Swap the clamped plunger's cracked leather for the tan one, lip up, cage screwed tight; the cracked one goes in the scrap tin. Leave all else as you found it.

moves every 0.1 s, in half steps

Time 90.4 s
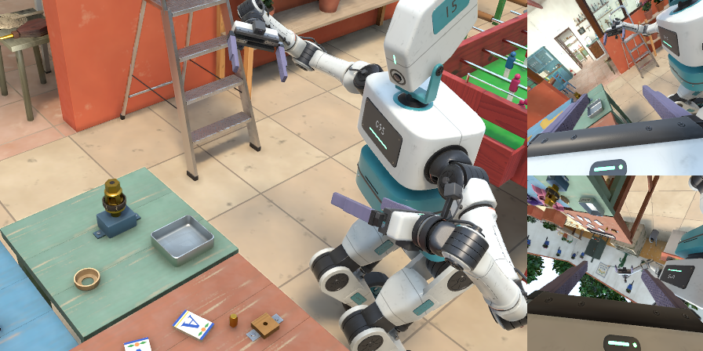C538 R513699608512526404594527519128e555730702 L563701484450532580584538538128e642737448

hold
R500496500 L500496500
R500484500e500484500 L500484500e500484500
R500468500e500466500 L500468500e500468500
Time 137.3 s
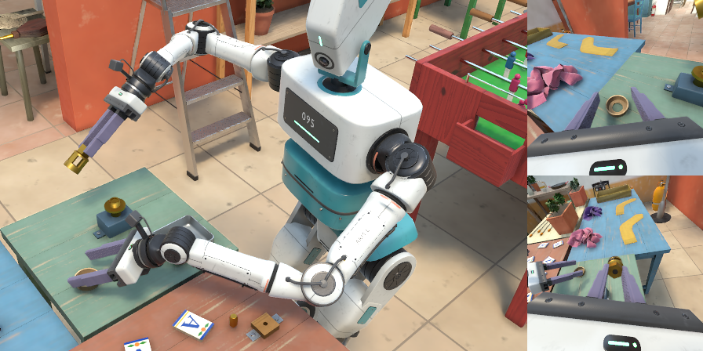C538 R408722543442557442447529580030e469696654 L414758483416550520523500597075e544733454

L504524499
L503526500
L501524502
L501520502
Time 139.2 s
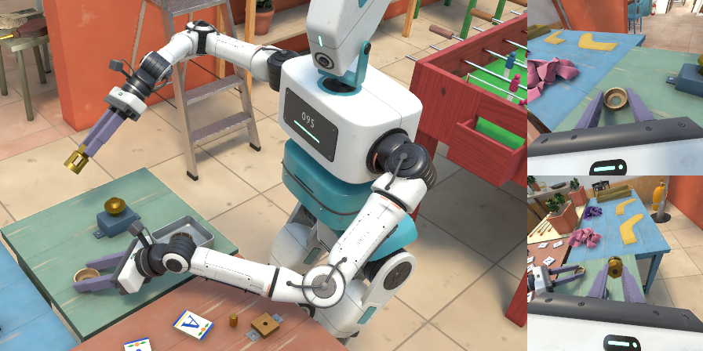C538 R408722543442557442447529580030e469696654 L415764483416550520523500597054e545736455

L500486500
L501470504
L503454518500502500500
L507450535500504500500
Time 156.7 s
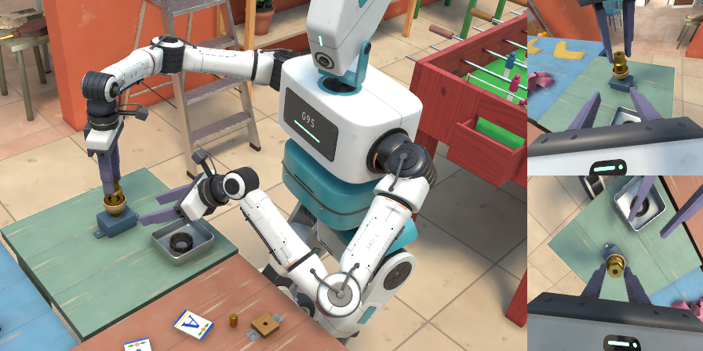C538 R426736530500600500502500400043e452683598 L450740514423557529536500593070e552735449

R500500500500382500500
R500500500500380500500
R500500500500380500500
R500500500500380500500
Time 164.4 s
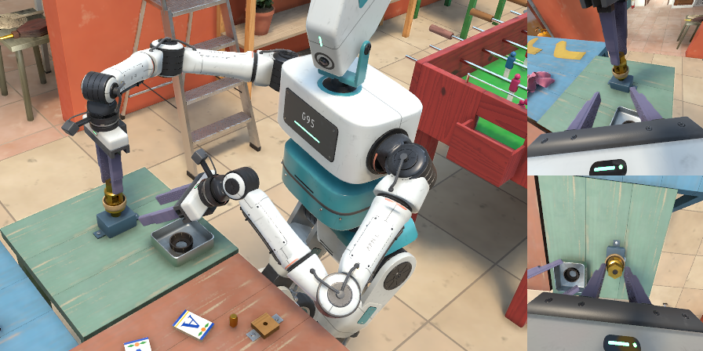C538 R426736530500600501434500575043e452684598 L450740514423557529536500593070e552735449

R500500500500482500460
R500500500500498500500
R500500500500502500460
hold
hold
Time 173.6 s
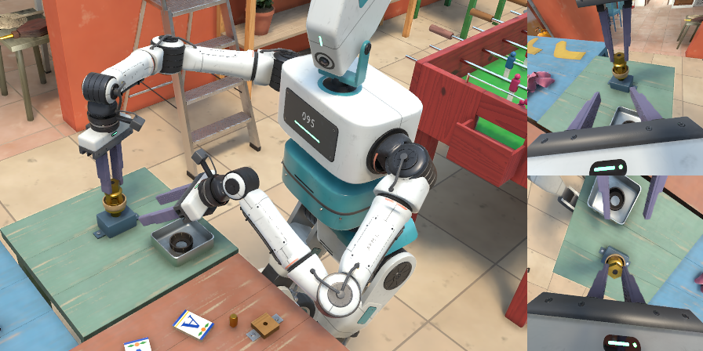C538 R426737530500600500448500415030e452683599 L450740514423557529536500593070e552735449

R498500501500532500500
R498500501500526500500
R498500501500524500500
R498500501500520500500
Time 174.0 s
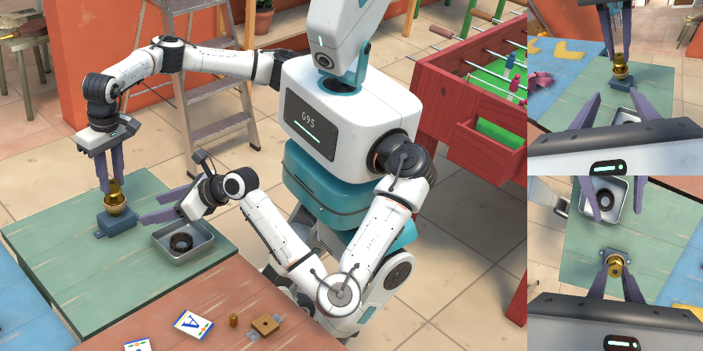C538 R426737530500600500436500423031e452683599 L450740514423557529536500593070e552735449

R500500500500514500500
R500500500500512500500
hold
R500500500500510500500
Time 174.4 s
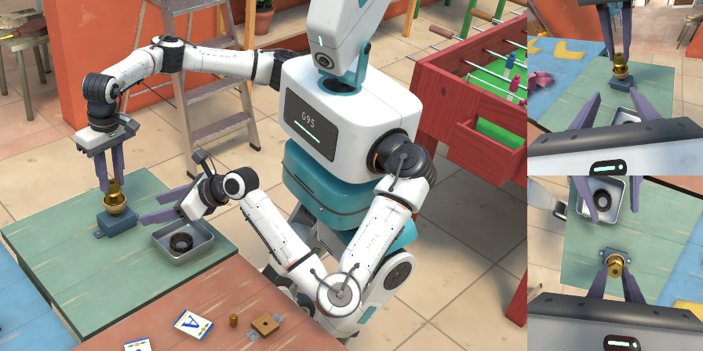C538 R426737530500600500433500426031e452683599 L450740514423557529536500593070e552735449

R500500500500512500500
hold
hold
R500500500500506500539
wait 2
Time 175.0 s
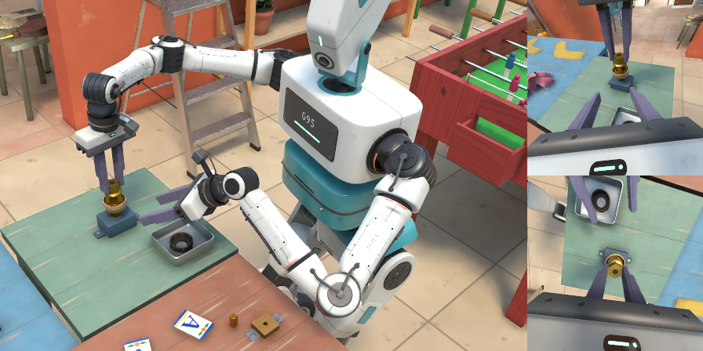C538 R426737530500600500431500427032e452683599 L450740514423557529536500593070e552735449

hold
hold
hold
R500496500
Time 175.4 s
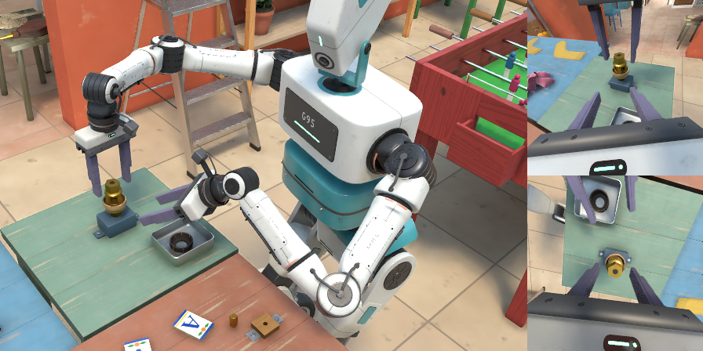C538 R426737530500600500430500429071e452683599 L450740514423557529536500593070e552735449

R500486500
R500472500
R498460501497500500500
R494454505491500502500
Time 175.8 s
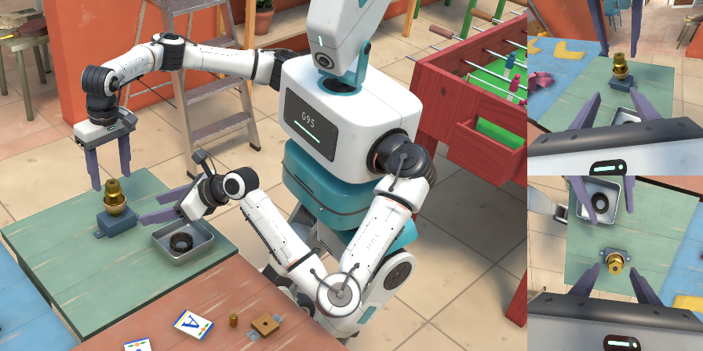C538 R425731530500600499429499429071e453680599 L450740514423557529536500593070e552735449

R484456515478500504500
R474462525464500510500
R461472532456500518500
R457482536454500525500
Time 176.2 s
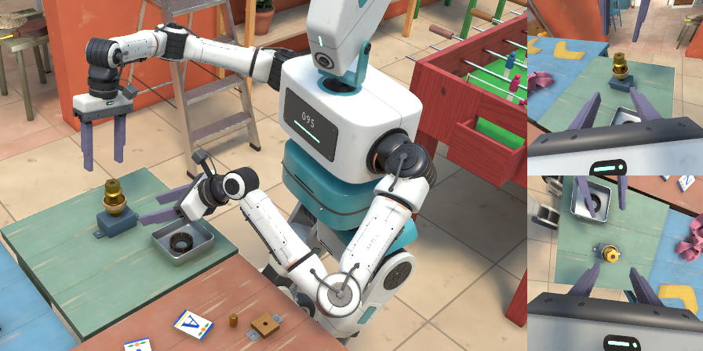C538 R420723535492597476430477432071e453682617 L450740514423557530536500593070e552735449

R455486537457502533500
R454488538462504539500
R455488540467506545500
R455490540472508546500
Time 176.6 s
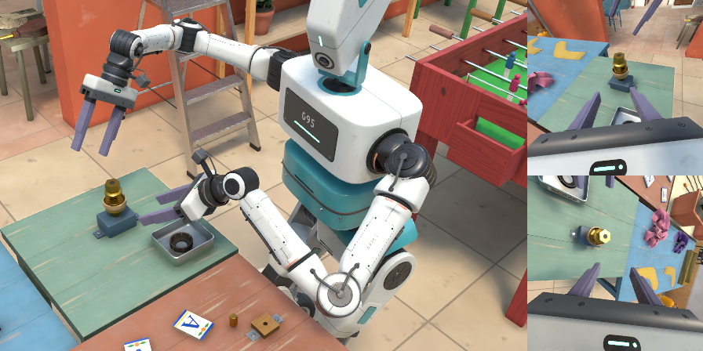C538 R410720543465579450441440446071e462689643 L450740514423557530536500593070e552735449

R461490535480508543500
R469490529488508537500
R479492521493506528500
R487496513496504518500
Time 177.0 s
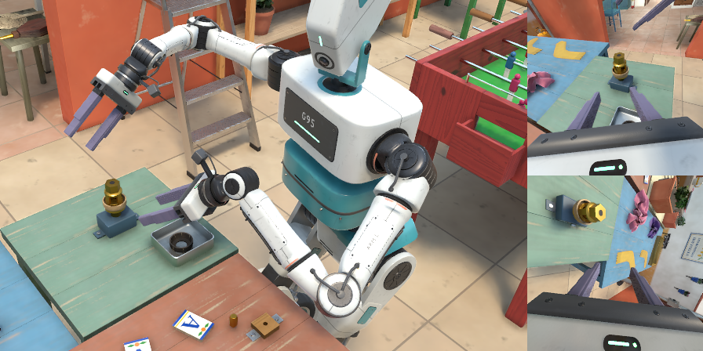C538 R403718550442560445459420456071e470693655 L450740514423557530536500593070e552735449

R493500508499502508500
hold
R500500500
hold
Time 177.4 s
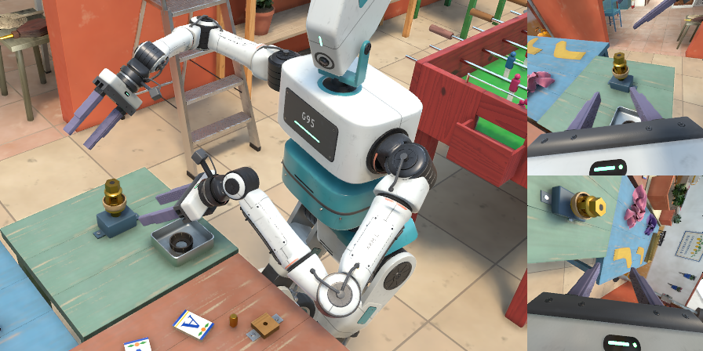C538 R402718551439558445461418457071e471693656 L450740514423557529536500593070e552735449

hold
hold
hold
hold
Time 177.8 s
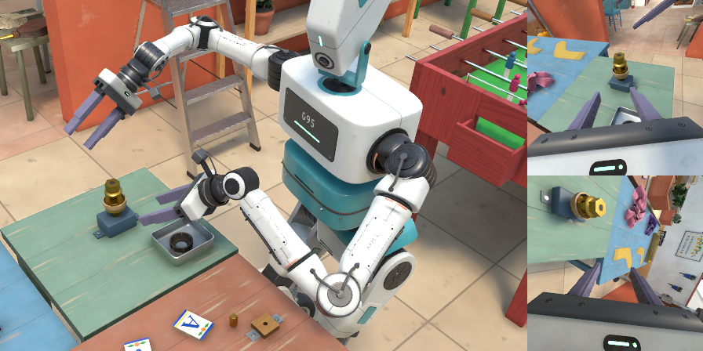C538 R402718551439558445461419457071e471693656 L450740514423557529536500593070e552735449

hold
hold
hold
hold
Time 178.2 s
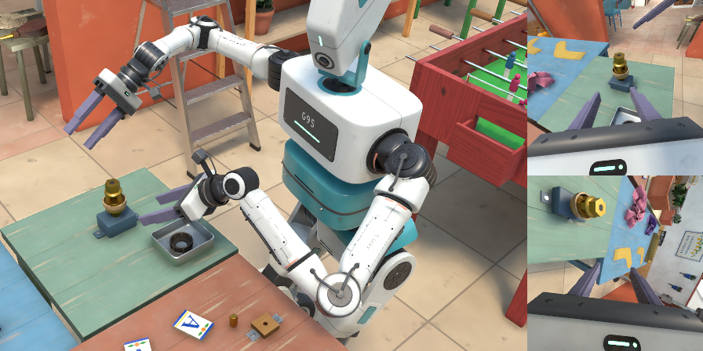C538 R402718551439558445461419457071e471693656 L450740514423557529536500593070e552735449

done
